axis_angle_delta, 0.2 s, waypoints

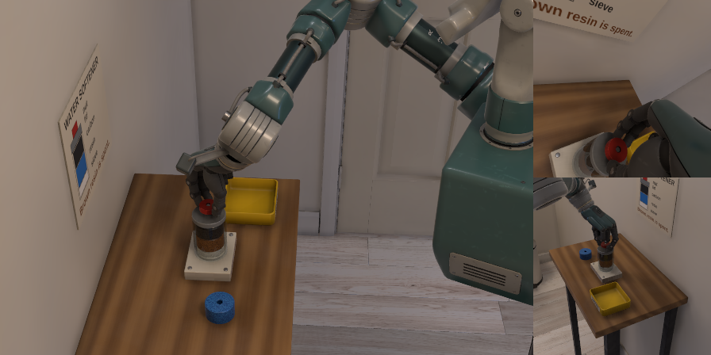R 515 100 127, -1 -1 -100, 90 -45 0, 24, tips 15 28 124, 24 68 125, 6 66 125, -10 40 65, -21 39 59. Base. Camera -75 1007 985, 38 -71 -60, -88 -47 0

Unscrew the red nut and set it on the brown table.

position: 0.0 0.0 0.0; rotation: 0.01 0.00 1.00 22.8; gripper: 0.6; thumb: 0.3 3.2 -1.4; index: -0.3 -1.9 -0.7; middle: -0.1 -1.6 -0.7; ring: 0.0 0.0 -0.2; little: 0.1 0.0 -0.2
base: 0.0 0.0 0.0
